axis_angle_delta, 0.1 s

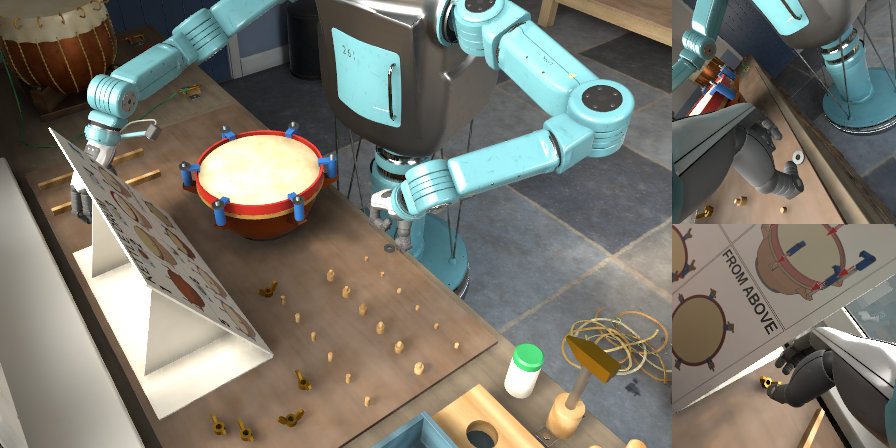R 753 -130 53, 0 0 -100, 97 26 0, 26, tips 15 26 124, 23 68 125, 6 67 125. L 411 298 39, 0 -1 -100, 18 98 -1, 24, tips 16 -20 107, 16 -74 108, 6 -44 73. Base. Camera 1046 800 790, -52 -53 -67, -71 71 -1

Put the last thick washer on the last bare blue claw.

right position: 0.0 0.0 0.0; gripper: 2.7; thumb: 0.0 0.0 0.0; index: 0.0 0.0 0.0; middle: 0.0 0.0 0.0
left position: 0.0 0.0 -0.1; gripper: 2.0; thumb: 0.1 -0.3 -0.1; index: 0.0 0.4 -0.1; middle: 0.0 0.0 0.2
base: 0.0 0.0 0.0
